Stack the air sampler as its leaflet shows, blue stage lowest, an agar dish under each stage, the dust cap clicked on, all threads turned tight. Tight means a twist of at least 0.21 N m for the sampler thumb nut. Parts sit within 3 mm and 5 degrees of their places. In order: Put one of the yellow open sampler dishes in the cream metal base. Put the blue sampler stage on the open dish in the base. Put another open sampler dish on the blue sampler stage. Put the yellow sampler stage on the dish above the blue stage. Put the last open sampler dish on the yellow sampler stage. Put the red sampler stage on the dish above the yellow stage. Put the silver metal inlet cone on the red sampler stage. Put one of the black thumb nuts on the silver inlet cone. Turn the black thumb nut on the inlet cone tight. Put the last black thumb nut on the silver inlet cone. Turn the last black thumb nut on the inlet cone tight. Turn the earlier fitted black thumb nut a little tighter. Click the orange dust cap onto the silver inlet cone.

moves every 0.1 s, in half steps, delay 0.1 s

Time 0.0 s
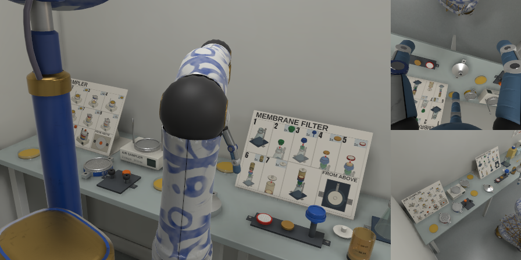C523 R510603448500600500423500564142t500418647i571541647m429541647e499543368

hold
B500502500
B502507500
B503514500
B505521500
B506528500
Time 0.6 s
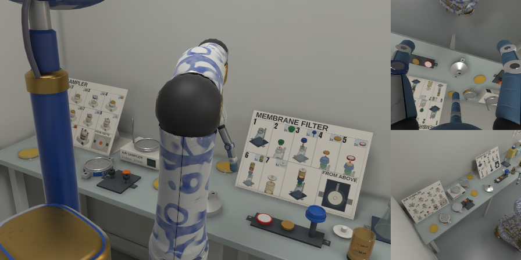C523 R507603452500600500423500564142t500418647i571541647m429541647e496543372

B508535500
B509541500
B511546500
B512550500
B512554500
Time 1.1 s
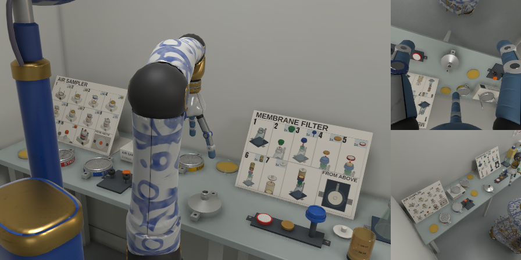C523 R493603470500600500423500564142t500418647i571541647m429541647e482543390

B513557500
B514559500
B514561500
B514562500
B514562500
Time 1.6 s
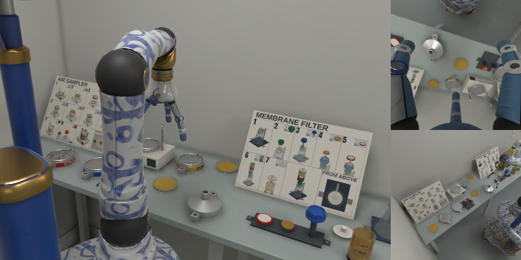C523 R473603497500600500423500564142t500418647i571541647m429541647e462543416

B514560500
B513558499
B513555499
B512552500
B511548500
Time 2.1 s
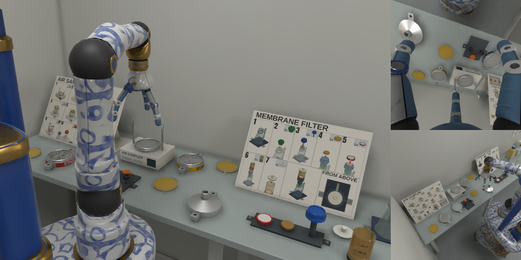C523 R454603522500600500423500564142t500418647i571541647m429541647e443543442

B509543500
B508537500
B507531500
B506524500
B504517500
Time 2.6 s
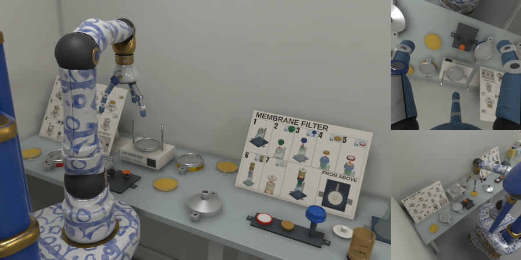C523 R443603537500600500423500564142t500418647i571541647m429541647e431543457

B502510500
hold
hold
hold
hold
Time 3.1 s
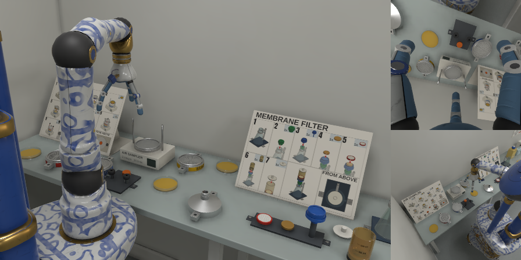C523 R441603539500600500423500564142t500418647i571541647m429541647e430543459

R509490501500504500500t500501500i499500500m501500500
R522482500500508500500t500507500i494497500m506497500
R540496501500518500500t500512500i490494500m510494500
R555520501500528500500t500511500i490494500m510494500
R559544502500534500500t500509499i491495499m509495499
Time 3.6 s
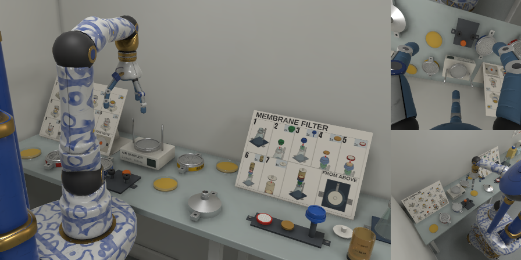C523 R449603539500600500432500573126t500429647i561536647m439536647e430543461

R556558499500536500500t500506500i492495500m508495500
R549568499501536498500t500505500i497498500m503498500
R544576499501536498500t500505500i497498500m503498500
R542582499501534498500t500501501i491495501m509495501
R540588498501534498500t500497500i499499500m501499500
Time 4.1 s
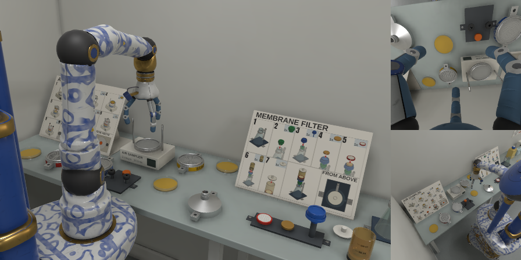C523 R462622539500600500460500592108t500437647i553531647m447531647e430543467

R537592499501536498500t500501500i500500499m500500499
R536594498500536500500t500509500i491495500m509495500
R534594499500534500500t500502500i501501500m499501500
R533596498501532498500t500500499m498501500
R528596498501532498500t500497499
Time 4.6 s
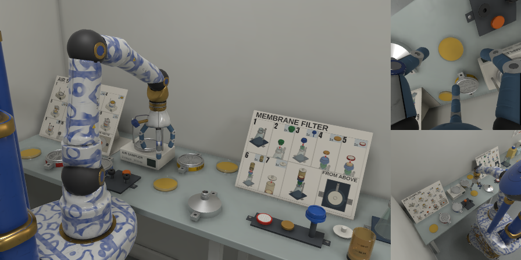C523 R472648539499600499491500600102t500439647i550529647m450529647e433545480

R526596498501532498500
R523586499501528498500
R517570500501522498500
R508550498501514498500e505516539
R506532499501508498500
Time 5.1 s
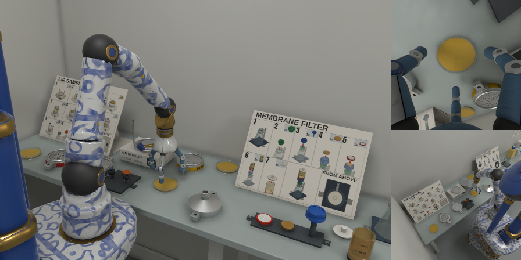C523 R477669539500600500514500599107t500438646i553531647m447530647e436550496

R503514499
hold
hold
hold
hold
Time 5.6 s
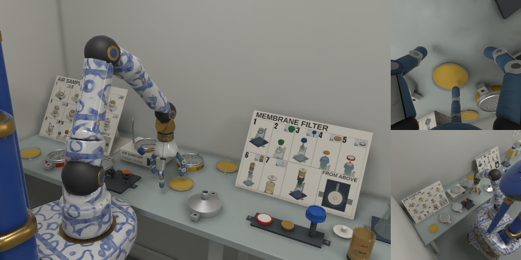C523 R477671539500600500515500599107t500438646i553531647m447530647e437551497

R506488502500502500500t500502501i499499500m501499500
R516478501499506502500
R537486503501516503500t500502500
R554500506500524500500m501500500
R554516506500524500500
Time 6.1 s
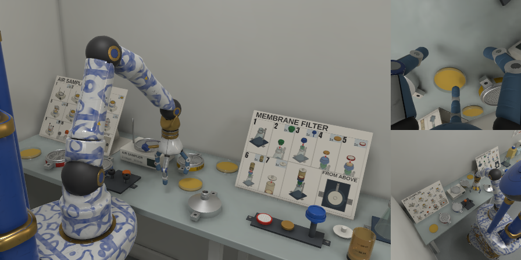C523 R484668540499600500526500597104t500440647i552530647m448530647e439552499

R541526504500520500500
R528530502501516498500
R518528502501512498500t500502500i499499499m502499500
R509526501501508498500t500504500i497498499m504497500
R506522499t500504500i496498500
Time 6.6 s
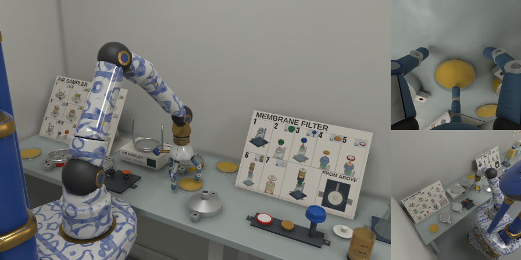C523 R491676541500600500539500592100t500442646i551529646m450529647e444557506

R503512499500502500500t500503500i496498500m504498500
R500504500500502500500t500499500i499500500m501500500
Rt500501500i495497500m505497500
Rt500505500i491495500m509494500
Rt500509500i488493499m513492499
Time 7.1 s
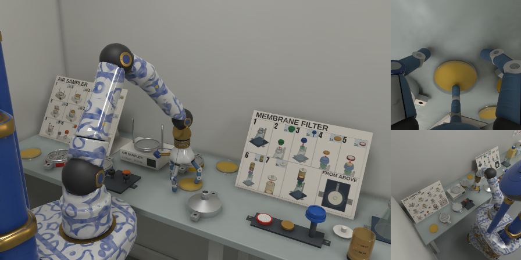C523 R492677541500600500540500592091t500445646i545526647m454527646e444558507

Rt500509500i488493499m513492499
Rt500511499i489493498m513493498
Rt500501500i504502501m497502501
hold
Rm491506502
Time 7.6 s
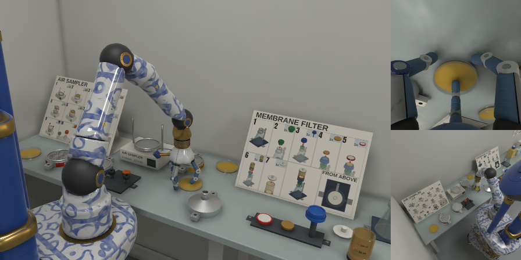C523 R491677541500600500540500592071t500454646i537521646m464521646e444558507

Rm492505501
R500502500i501501500m493504501
R500500500t500498500i502501500m492505501
R500484500t500492500i507504500m487507501
R504468501t500488500i511506500m483510499
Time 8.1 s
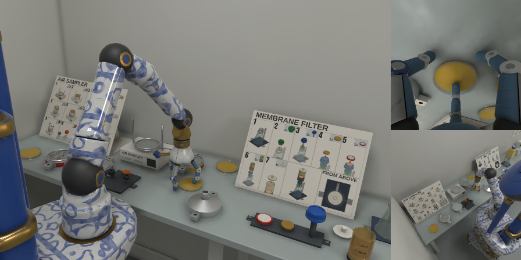C523 R491676541500600500540500592085t500451646i542524647m454527647e444557506

R523466501500494500500m492505499
R544480503500490500500m499501499
R542504502499490502500m503498500
R528522502500492500500t500505500i498499499
R514530500i496498500m505497500
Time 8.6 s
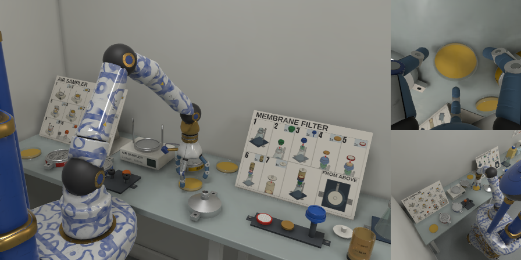C523 R499674541499600500534500594103t500442646i551529647m447531646e448559507

R507528500500496500500i496498500m505497500
R503516499500498500500m505497500
Rt500499500i496498500
R500500500t500503500i491495499m507496500
Rt500501500i497498500m503498500
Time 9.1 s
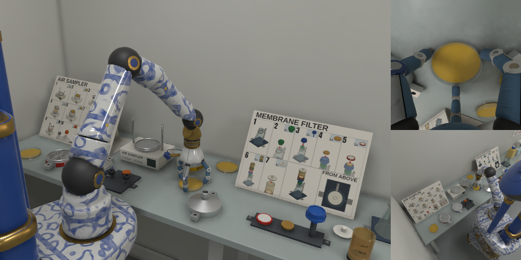C523 R500677541500600500532500595092t500445647i546526647m453527646e450560508

Rt500499500i499500500m501500500
Rt500502500i495498500m505498500
Rt500506500i490495499m510495500
Rt500509500i487493499m513493499
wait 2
R497484501
R493466503
R477446509
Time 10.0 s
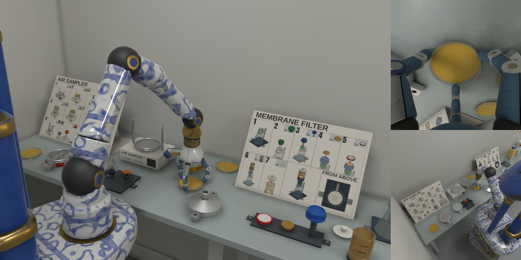C523 R500674542500600500532500595089t500446647i544525646m454526646e448559507

R460430516500502500500
R443422527500504500500e448470467
R436420534
R431420540499504502500
R431422545
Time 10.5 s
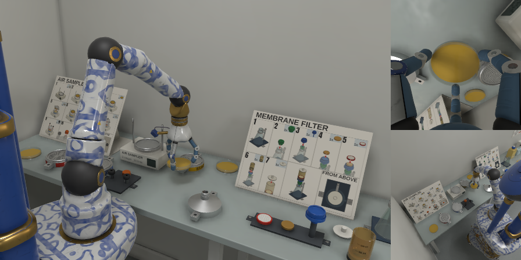C523 R485654549500600500535500594089t500446647i544525646m454526646e436551497

R432426550500504500500
R436428555500504500500
R438430559501504503500
R439434565501506503500
R440440573500506500500
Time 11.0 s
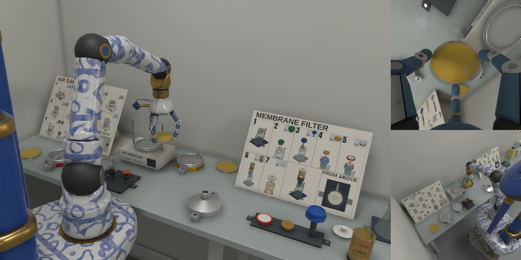C523 R468634564500600500539500592089t500446647i544525646m454526646e430550495

R442452581500504500500
R449478589502504501500
R457508592502506501500
R471548577e488544571
R483582556502504501500
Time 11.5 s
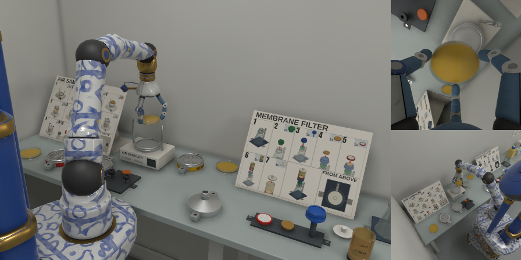C523 R455632586500600499543501590089t500446647i544525646m454526646e427558511

R494592534
R499582516
R502560504
R503538499
R501518498500502500500
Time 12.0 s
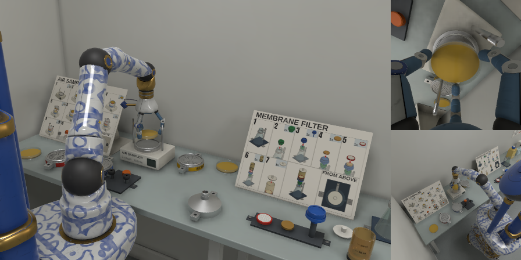C523 R454651590500600500544500590089t500446647i544525646m454526646e426564518

hold
hold
hold
R502512501
R501526503
R501534503
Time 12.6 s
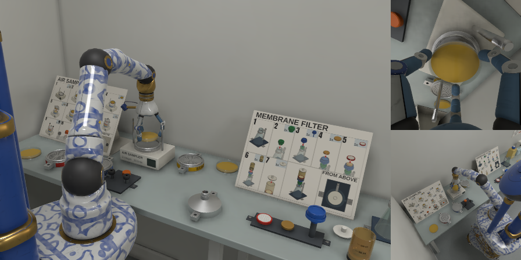C523 R454653591500600500545500589089t500446647i544525646m454526646e426565519

R500534500
R501528498
R500518500
R500508500
hold
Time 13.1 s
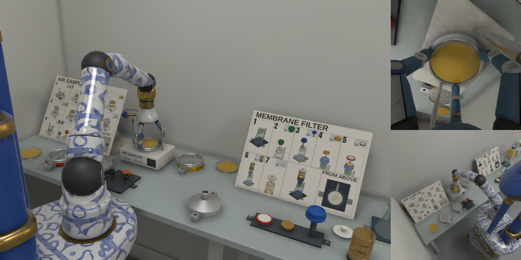C523 R454660591500600500545500589089t500446647i544525646m454526646e427566521

hold
Rt500504500i494497500m506497500
R500500500t500501500i500500501m500500501
Rt500499500i501500500m499500500
Rt500498500i501501500m499501500
Rt500497500i502501500m498501500
Rt500497500i502501500m498501500
Rt500496500i506503500m495503500
Rt500498500i504503500m497502500
hold
R500496500t500499500i502501500m499501500
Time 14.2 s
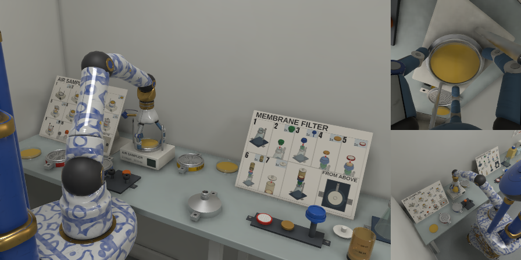C523 R454660591500600500545500589102t500441647i551529647m449529647e427566521

R500482500t500494500i506504500m494504500
R497464501t500488500i511506500m490506500
R487444505500496500500t500489500m490506500
R470434509500490500500
R440452493500482500500t500497500
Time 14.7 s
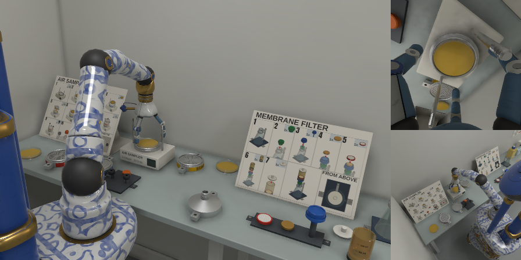C523 R451649592500600500542500591125t500429647i561535647m439535647e426564518

R413480472500476500500
R404504456500472500500e461468454
R408522447500472500500
R414534441500472500500
R419540438497472501500
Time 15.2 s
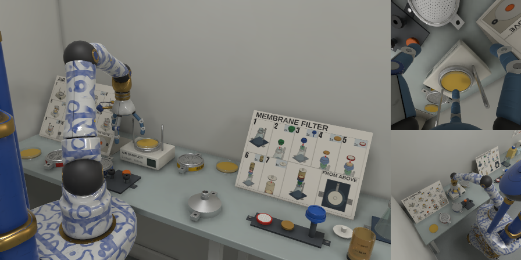C523 R427651580500600501518499598127t500428647i561535647m438536647e417555506

R422546437497472501500
R427552440499474502500
R438554448499476502500
R453552458500480500500
R470542473500488500500
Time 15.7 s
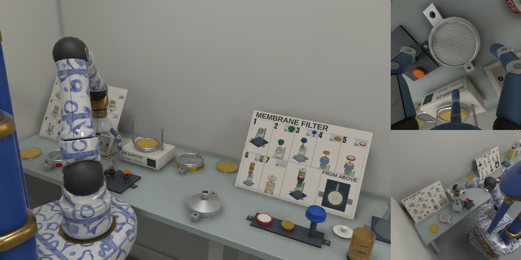C523 R410665566500600500495500600127t500428647i561535647m438536647e413553500

R486530485499494502500
R496518495
R500506500
R500498500500500500500
hold
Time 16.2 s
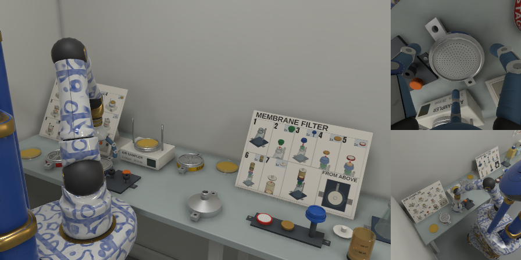C523 R408669564500600500493500600127t500428647i561535647m438536647e413554502

R500502500t500503500i499499500m502499500
R501510503t500505501i496498501m504498501
R501520503t500502500i499500500m501500500
R502524501t500503501i497498501m503498501
R500524500t500506500i491495501m509495501
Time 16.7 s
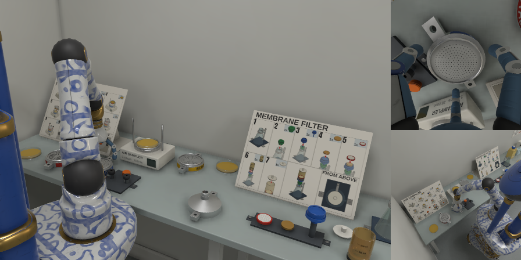C523 R408673564500600500493500600122t500431647i559534647m440534647e412555504

R500522500t500503499i498499499m503498499
R500518500t500502499i499499499
R501510498i499499500m502499500
Rt500511501i484491501m515491501
R500500500t500520500i473485499m526485499
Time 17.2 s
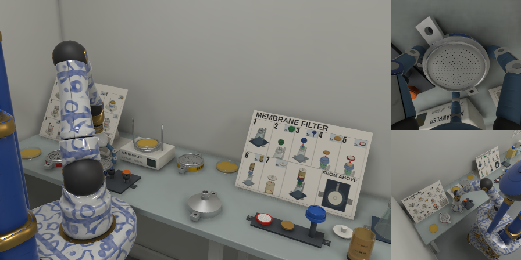C523 R408676564500600500493500600111t500436647i555531647m445532647e412557506

Rt500522500i471483498m529483498
Rt500523499i469483497m531483497
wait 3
R500486500
R500468500
R500444500
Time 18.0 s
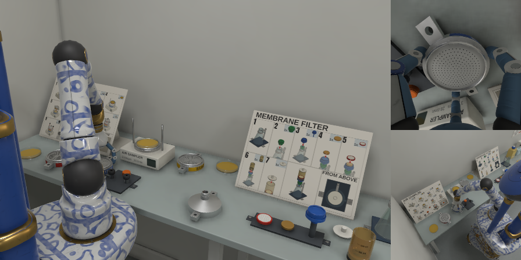C523 R408673564500600500493500600108t500438647i554531647m446531647e412556504

R500422500
R505408503500496500500
R514402507500488500500
R529404518500478500500
R544412528498466499500
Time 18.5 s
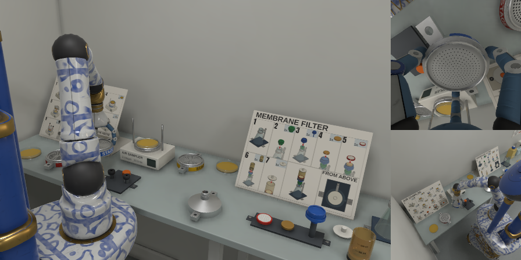C523 R411650566500600501484499599108t500438647i554531647m446531647e417550494

R557422537498454499500e512500503
R567432541500444500500
R572440544501436498500
R578448546501430498500
R580456550498424499500
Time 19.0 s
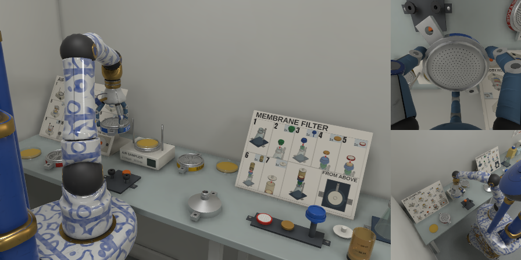C523 R429632577500600500436500576108t500438647i554531647m446531647e422551498

R583464549498420499500
R583474552501418498500
R584482550501418498500
R576496545501426498500
R560512536501440498500
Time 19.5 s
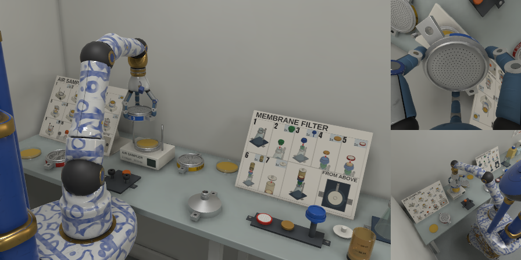C523 R451626590500600499401500514108t500438647i554531647m446531647e432559512

R536518522501460498500
R518518510500478500500
R505510503
R500502500503498499500
Rm532484497
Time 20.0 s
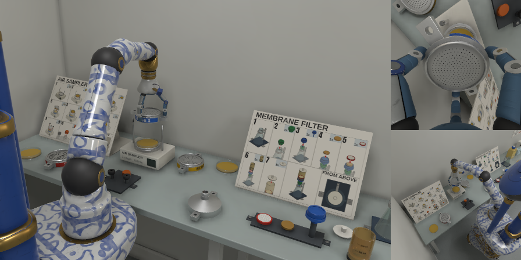C523 R456630594500600500400500493108t500438647i554531647m446531647e436562515

hold
hold
R498500496
R496502492
R495502489499500502500
R495502489
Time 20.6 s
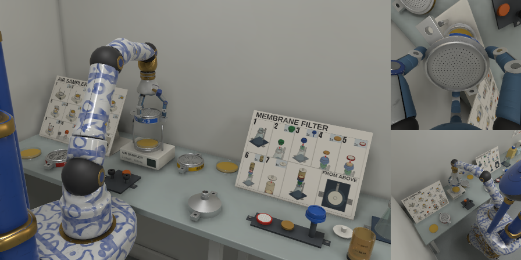C523 R455631593500600500400500493108t500438647i554531647m447531647e435561514

R497502491
R497502491i468484497
R497506493
R498508496
R498508499
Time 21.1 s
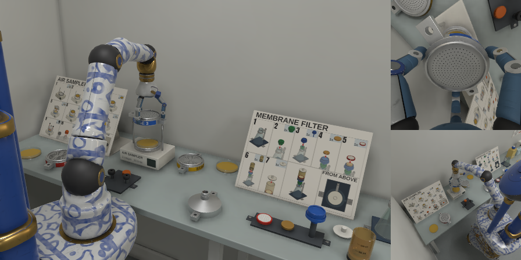C523 R454632590499600500400499493108t500438647i554531647m447531647e435560512

R501508498
R501510498
R500510500
hold
hold
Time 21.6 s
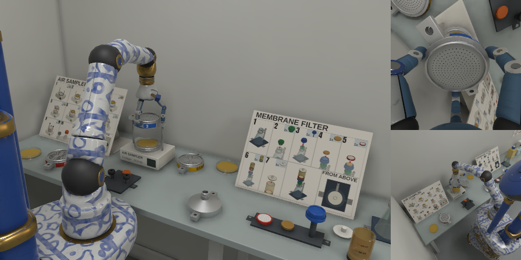C523 R454635590499600500400499493108t500438647i554531647m447531647e435560513

hold
R500512500
R500528500e494502505
R501544498e494506508
R501554498e498508511
